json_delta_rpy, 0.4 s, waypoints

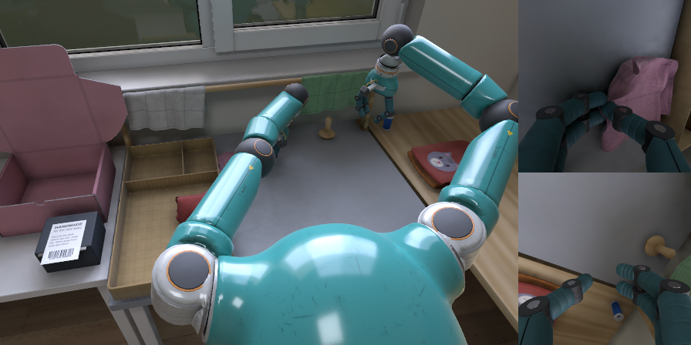R 586 -316 170, 17 -1 -98, 86 49 14, 26, tips 0 -22 146, 12 21 146, -12 21 147. L 635 12 20, 0 47 -88, -1 88 47, 0, tips 0 5 143, 12 -6 145, -12 -6 145. Base. Camera -224 179 721, 74 -15 -65, -20 -98 0

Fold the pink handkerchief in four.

{"right": {"position": {"x": 0.0, "y": 0.8, "z": 0.1}, "rotation": {"roll": 0.0, "pitch": 0.3, "yaw": 0.2}, "thumb": {"thumb_x": 0.0, "thumb_y": -0.1, "thumb_z": 0.3}, "index": {"index_x": 0.0, "index_y": 0.0, "index_z": -0.8}, "middle": {"middle_x": 0.0, "middle_y": -0.1, "middle_z": 0.2}}, "left": {"position": {"x": -8.5, "y": -13.5, "z": 0.4}, "rotation": {"roll": -3.8, "pitch": 0.1, "yaw": 0.0}, "thumb": {"thumb_x": 0.0, "thumb_y": -6.7, "thumb_z": -3.8}, "index": {"index_x": 0.0, "index_y": 7.0, "index_z": -3.1}, "middle": {"middle_x": 0.0, "middle_y": 7.2, "middle_z": -3.2}}, "base": {"forward": 0.1, "left": 0.1, "turn_left": 0.0}}
